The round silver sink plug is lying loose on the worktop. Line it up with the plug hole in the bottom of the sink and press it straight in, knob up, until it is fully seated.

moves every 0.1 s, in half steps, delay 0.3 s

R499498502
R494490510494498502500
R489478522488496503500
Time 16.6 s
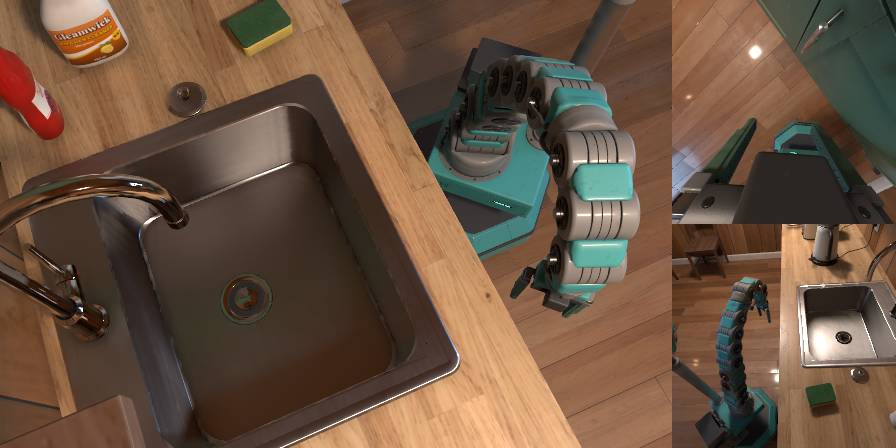C568 R583766320500600500407500537080e582702379

R481462538481494505500
R473450553475492507500
R469438562473492507500
R469436564475492509500
R469438564475494509500
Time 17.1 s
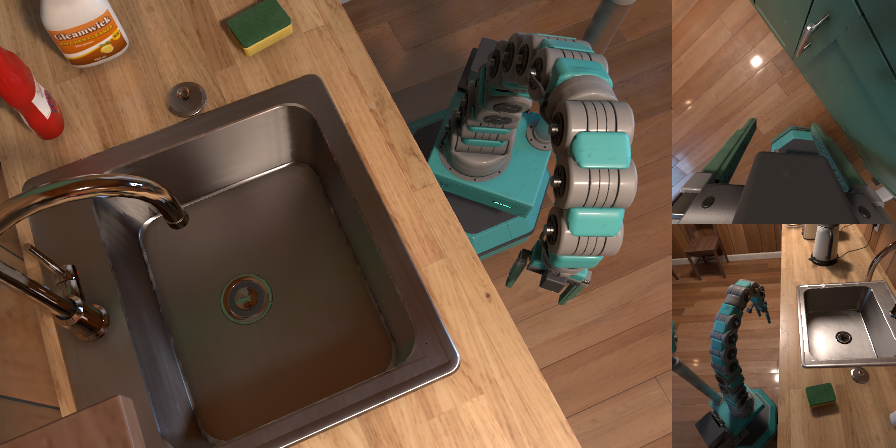C568 R579759327497599486406501533080e583696397

R469438564477494508500
R467438565479494508500
R469438564479492506500
R469438564479492506500
R469438564479494508500
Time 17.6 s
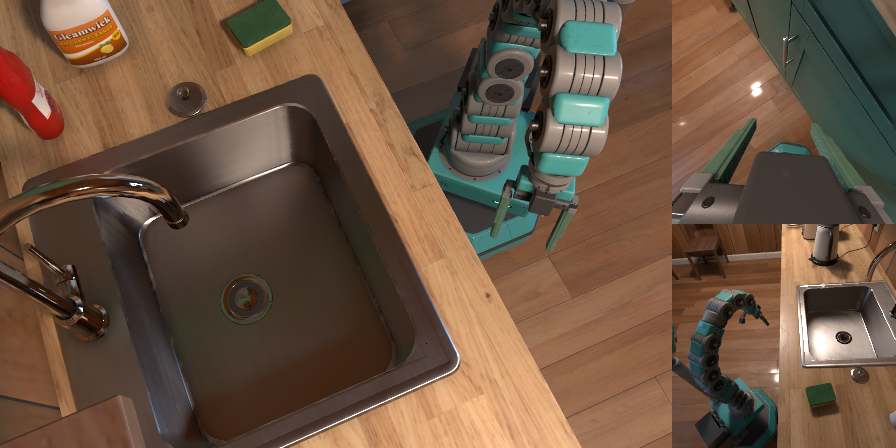C568 R571742345492593464404501526080e583690428

R472446557481494507500
R477454547485496506500
R482472527490498503500
R492490510
hold
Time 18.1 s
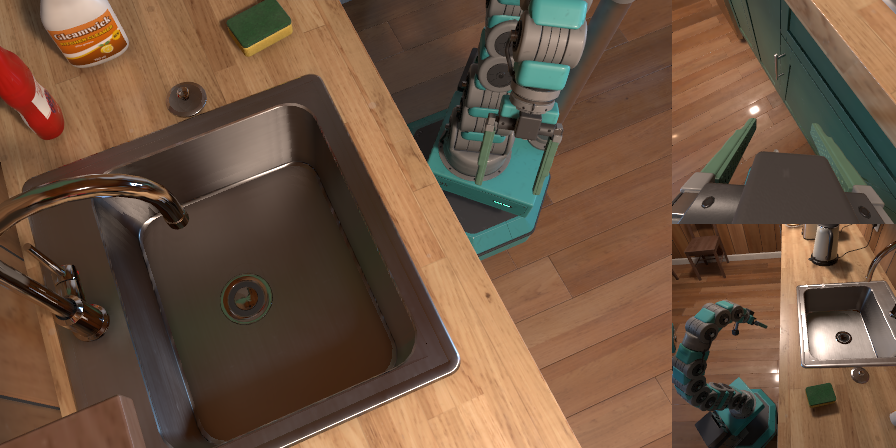C568 R563727361489584446402500520080e580691453

R498500499
hold
hold
hold
hold
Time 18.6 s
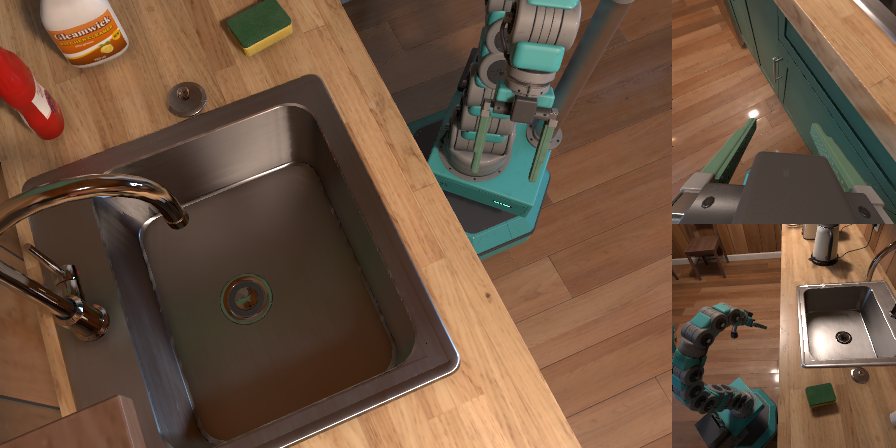C568 R563725362489583445402500520080e579691455

R496500499
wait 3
R500494500
R500482500e500482500
R498468501e498466501
R498456501e499456498
R498450499e499456496
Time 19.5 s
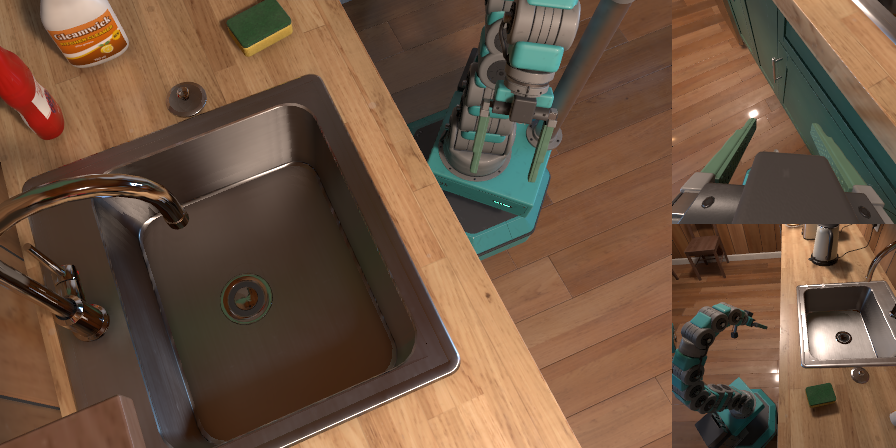C568 R562725362489583445402500520080e579689455

R498452499e499456496
R498458501e500458500
R498460501e500458500
R498458501e500458500
R498460501e500460500
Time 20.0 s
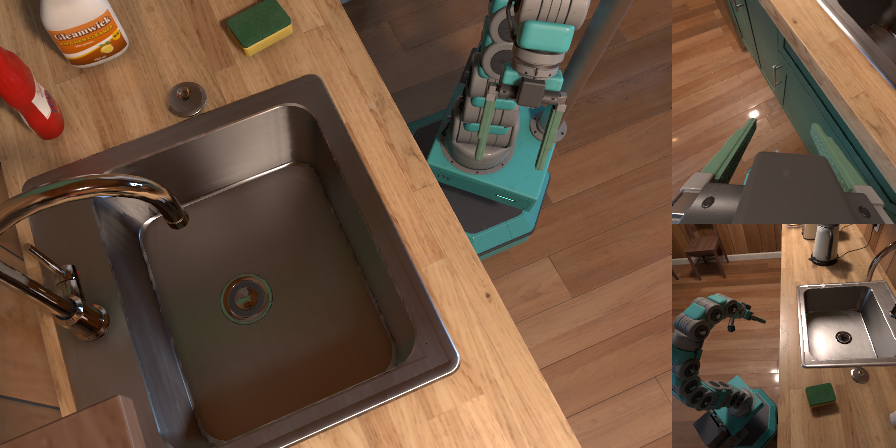C568 R562712362489583445402500520080e579678455

R498470499e501464502
R498486499e501476504
hold
hold
hold
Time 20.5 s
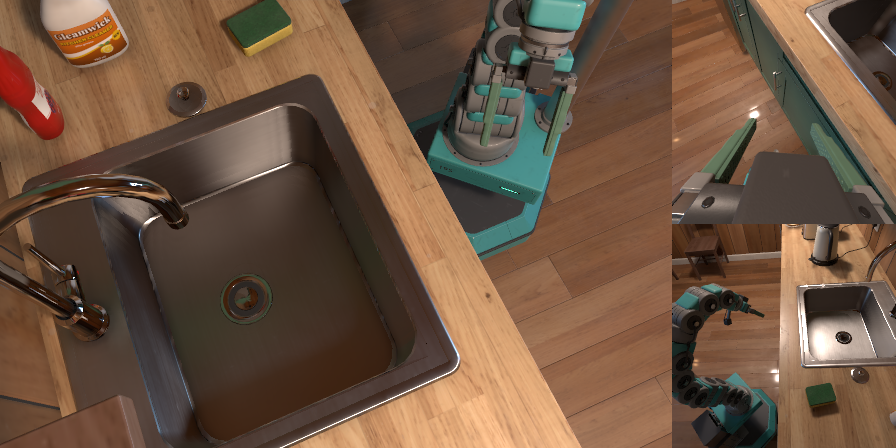C568 R562702362489583445402500520080e579668455

hold
R471494501500508500496
R440488501500516500493
R416486502500524500500
R400484504501530502495
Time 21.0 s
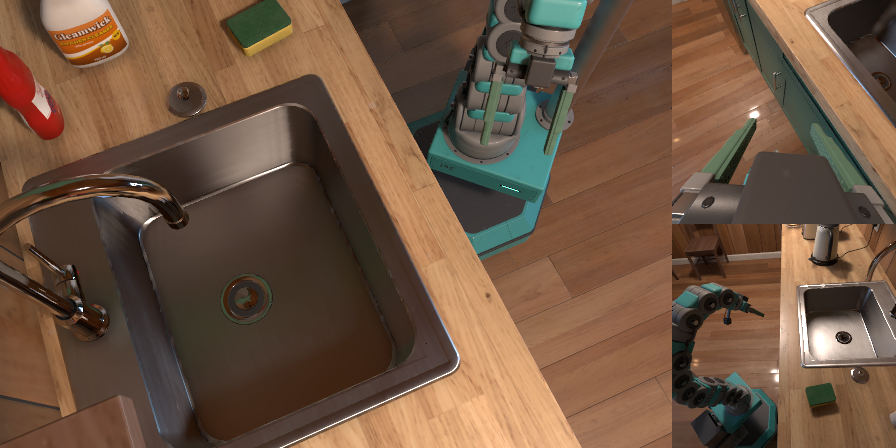C568 R562702362489583445402500520080e578668455

R394482505501532502500
R392484506501532502496
R390486508501532502500
R392486512499532502496
R392488514499530502500
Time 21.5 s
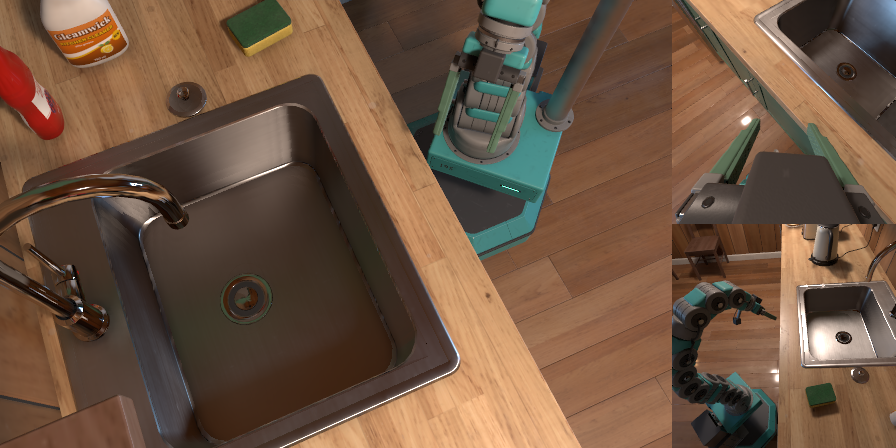C568 R537698363476583450410500544065e573666448

R393490516501530502497
R392492521501528502500
R393496526499526502496
R396500530499526502500
R400498535501526502496
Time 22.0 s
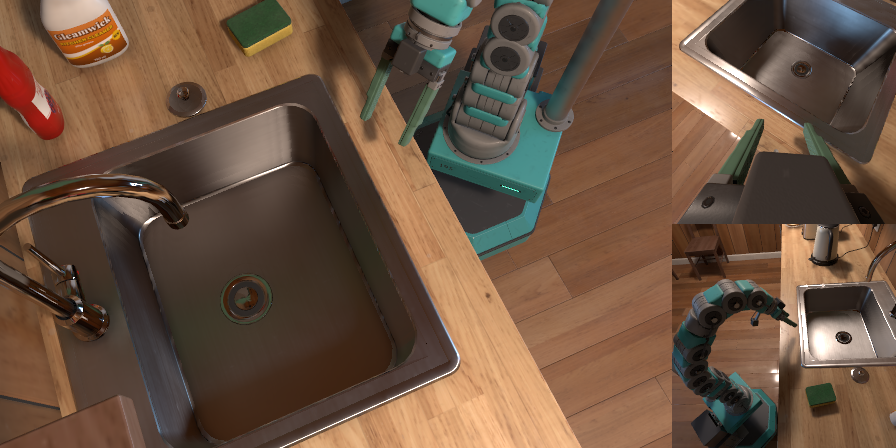C568 R508695367462583458426500567058e564665439

R401500539501524502500
R402504543501524502496
R403502548501522502500
R406502550501522502500
R406504552501522502500
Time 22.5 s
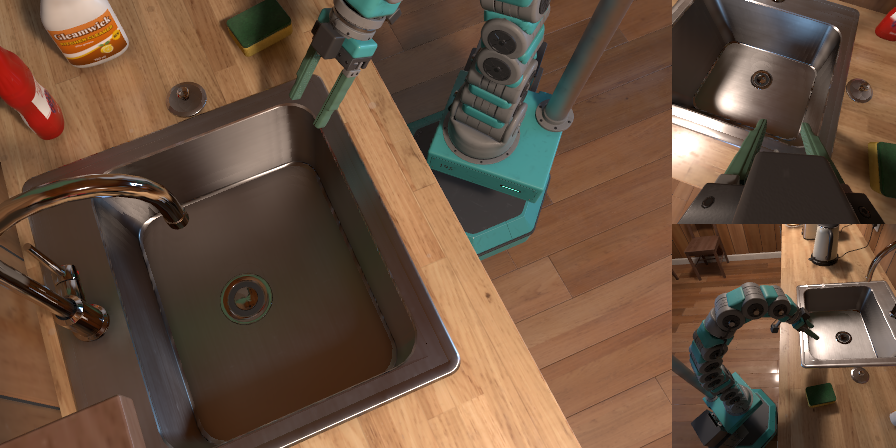C568 R481695376454583468443500582046e552666433

R411502555499522502500
R417502553499520502500
R424504549501518502500
R442502540501514502500
R462504527501510502500
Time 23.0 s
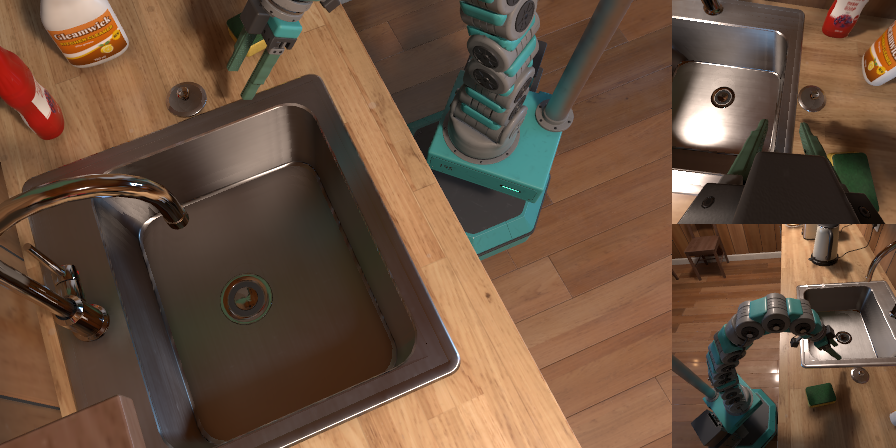C568 R456696391448582477461500592046e537670429

R481498515501506502500
R495498505
hold
hold
hold
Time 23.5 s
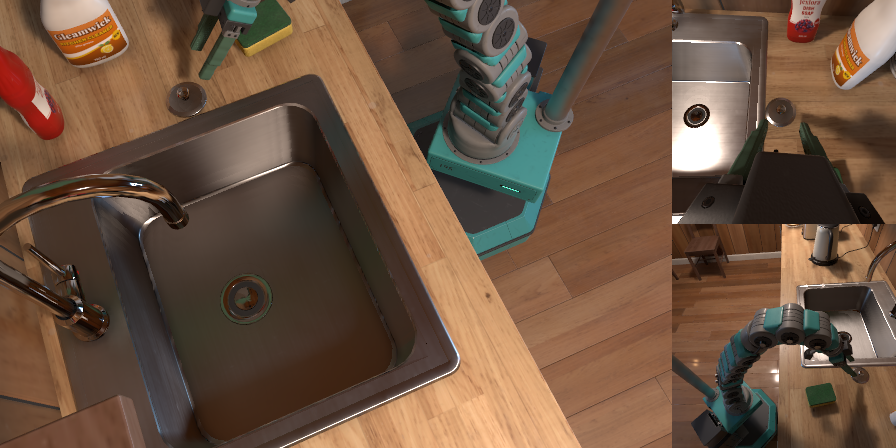C568 R444697398445582482469500595046e530672426

hold
R504498501
hold
hold
hold
R490512494
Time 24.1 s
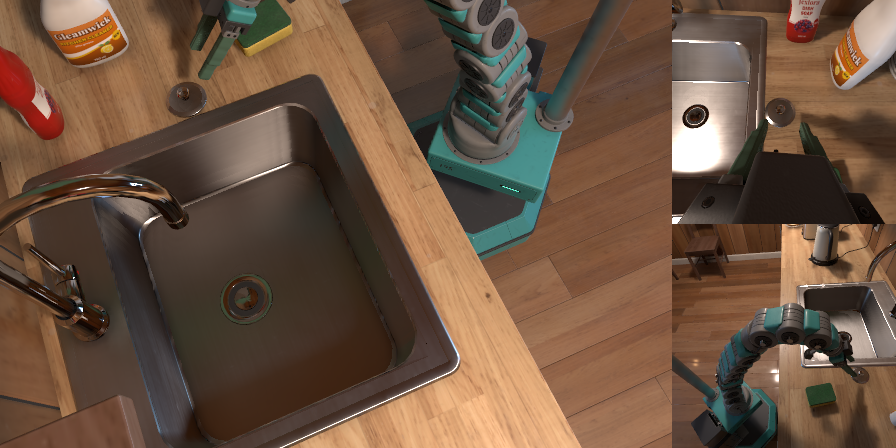C568 R444697398445582483470500595046e530672426

R478528489
R469540485
R467544484498498501500
R469544485
R475534490
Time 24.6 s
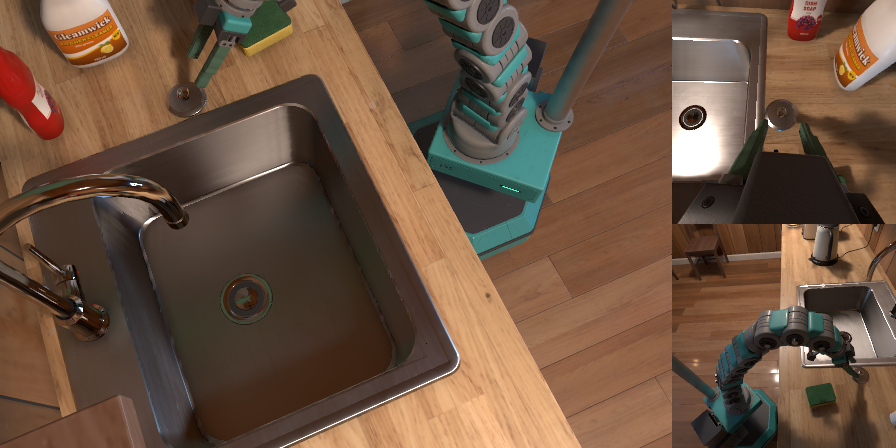C568 R440702396445582483470500595046e528673426

R484522494
R491514496
R496506499
hold
R502498501500500500460
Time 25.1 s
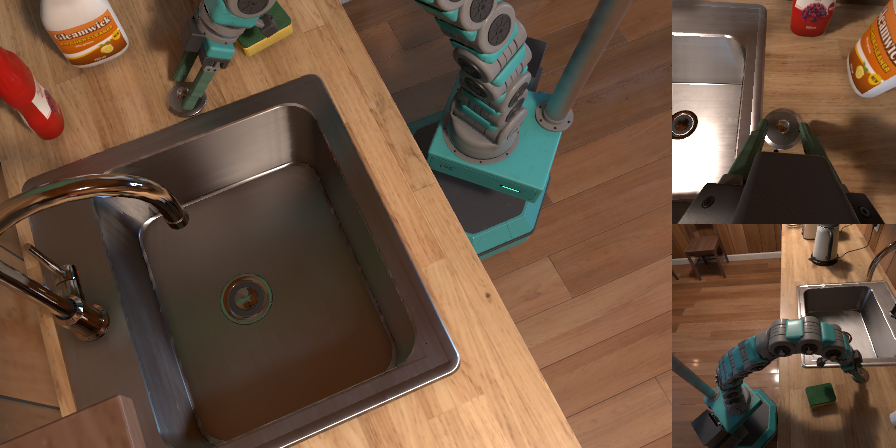C568 R434711393446582482469500595046e524676427

R502498499500500500460
R502498499500500500460
R502498501500500500460
R501498502500500500465
hold
hold
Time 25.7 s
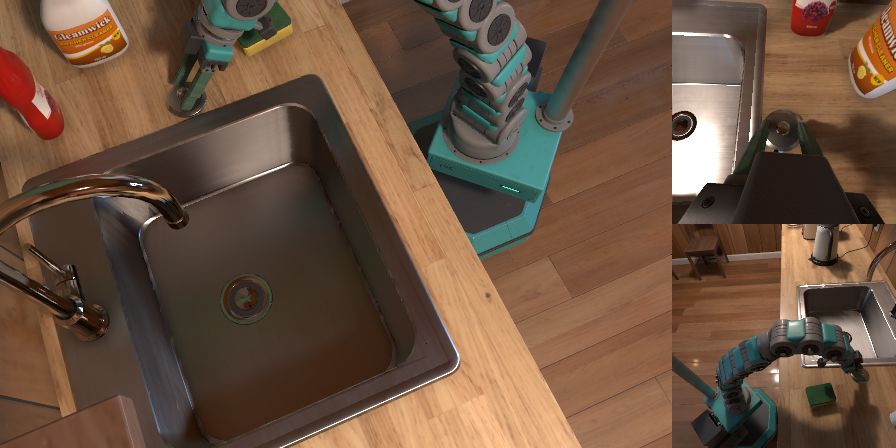C568 R433711393446582482469500595030e524677427

R502500499
hold
hold
R507482496
R513464488501498502500
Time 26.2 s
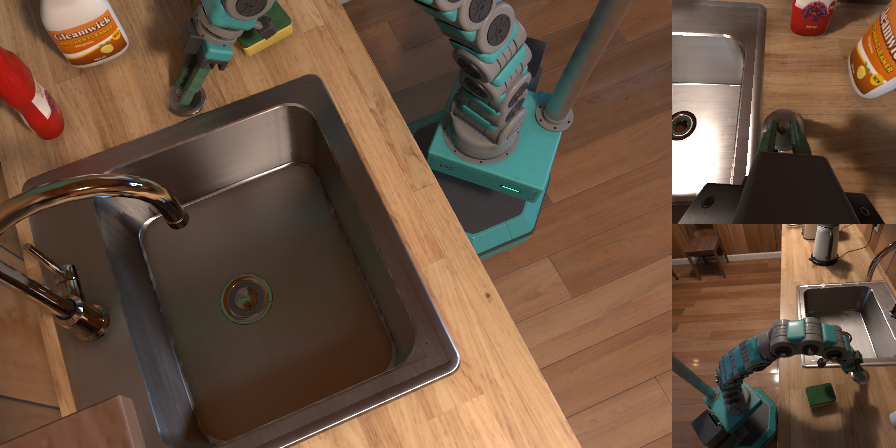C568 R433711393446582482469500595019e523677427

R522452465501492502500
R528454443500486500500
R530472420500480500500
R534492408501476502500
R531506405500476500500
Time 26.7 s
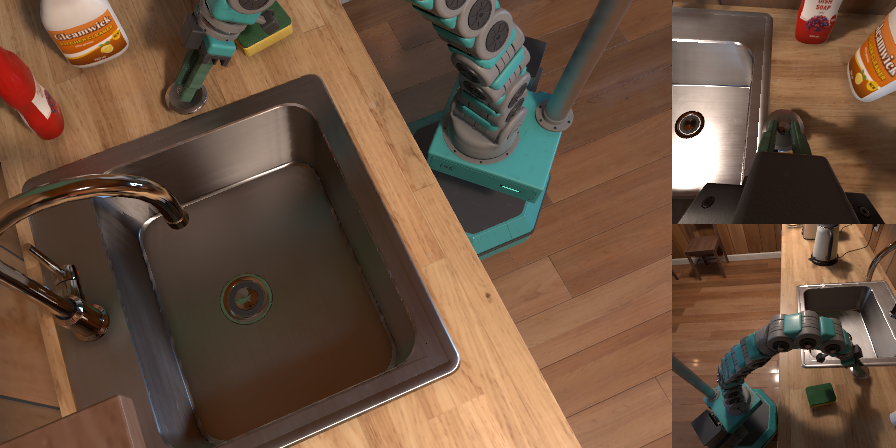C568 R437704388446582480465500594019e523676419

R530514403500478500500
R526522404500482500500
R527526408498484501500
R523528409498486501500
R524532411498486501500
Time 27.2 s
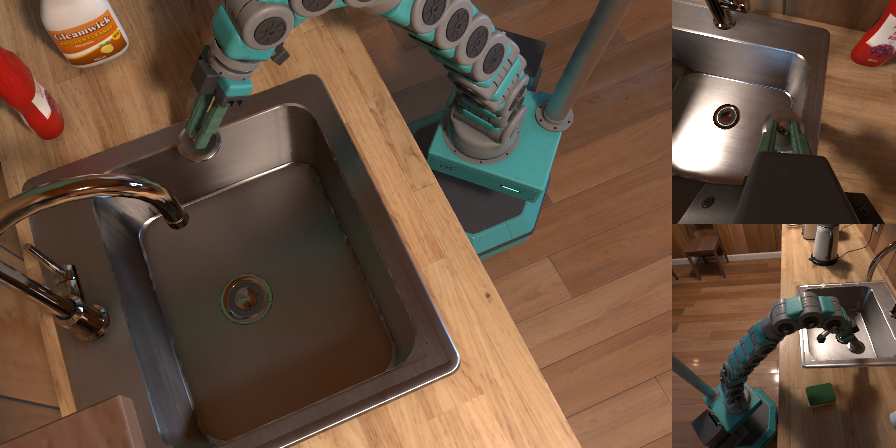C568 R445704362451582470446499584019e524678407

R522540411498486501500
R521542416498488501500
R519550423500490500500
R518560429498490501500
R516570442498492501500
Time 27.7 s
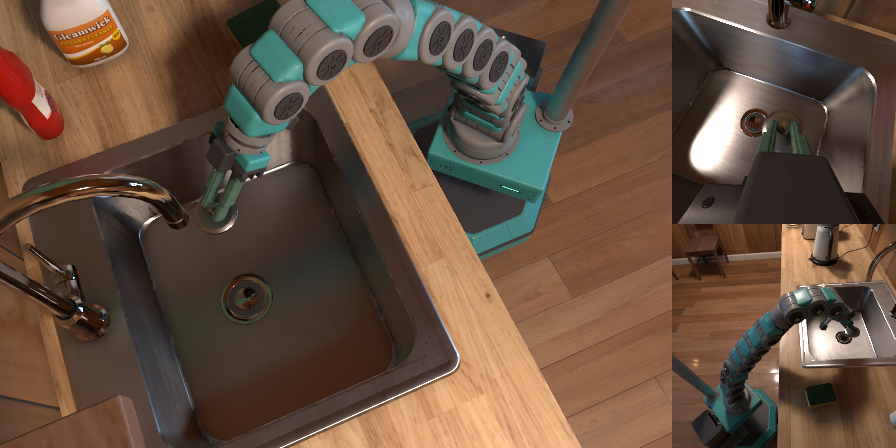C568 R451714337456582464436499577019e525682396

R512566458498492501500
R509554473
R507538486
R503520495500498500500
hold
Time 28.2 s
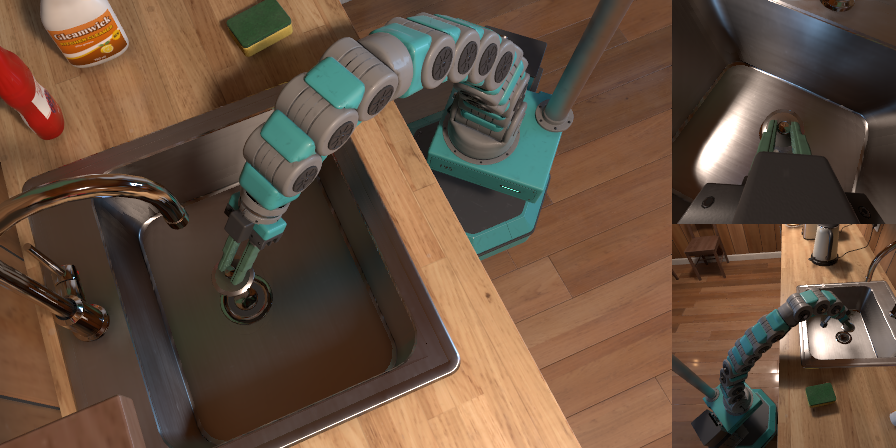C568 R455731320458582460430499572019e525686392

hold
hold
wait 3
R499496504
hold
hold
